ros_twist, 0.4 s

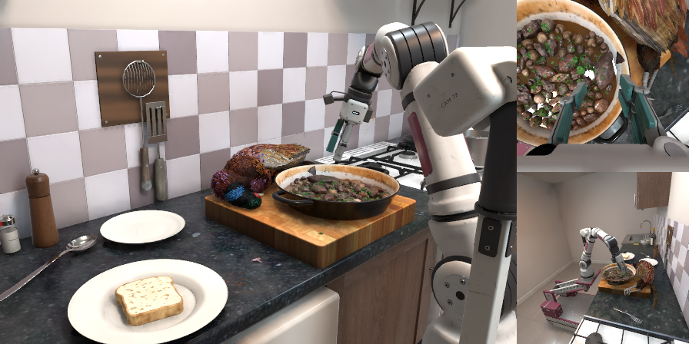R 817 -252 1077, 26 15 -95, 69 -72 8, 54. Camera 105 703 1370, 70 -65 -29, -68 -73 0

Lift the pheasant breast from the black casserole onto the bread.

twist: {linear: {x: 0.010, y: 0.007, z: -0.049}, angular: {x: 0.00, y: 0.00, z: -0.10}}
gripper: {position: 0.054}
